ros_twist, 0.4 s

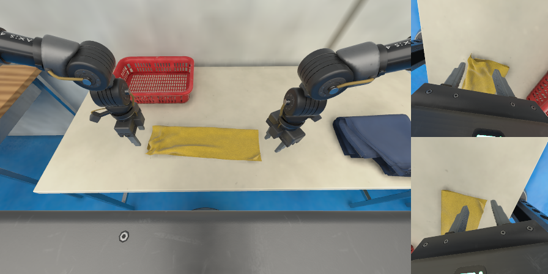R 405 -249 902, 0 0 -100, -91 -42 0, 50. L 438 252 901, 0 0 -100, 100 2 0, 63. Base. Head 0 58. Camera 119 0 1398, 53 0 -85, 0 -100 0

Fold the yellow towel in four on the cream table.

right_twist: {linear: {x: 0.000, y: 0.000, z: 0.000}, angular: {x: 0.00, y: 0.00, z: 0.00}}
right_gripper: {position: 0.050}
left_twist: {linear: {x: 0.019, y: -0.011, z: -0.002}, angular: {x: 0.00, y: 0.00, z: -0.61}}
left_gripper: {position: 0.063}
cmd_vel: {linear: {x: 0.000, y: 0.000}, angular: {z: 0.000}}
head: {pan: 0.00, tilt: 0.00}
